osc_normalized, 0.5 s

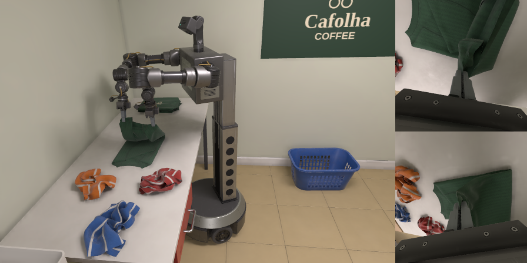R 554 -52 1002, 12 29 -95, -34 -89 -31, 4. L 382 58 992, -3 -8 -100, -36 -93 9, 2. Base. Camera 532 1618 1723, -24 -86 -46, -96 29 -4

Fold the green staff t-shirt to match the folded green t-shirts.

[-0.048, -0.313, 0.000, -0.004, 0.000, -0.139, 0.99, 0.019, -0.223, 0.001, 0.006, 0.002, -0.149, 1.00, 0.000, 0.000, 0.138]
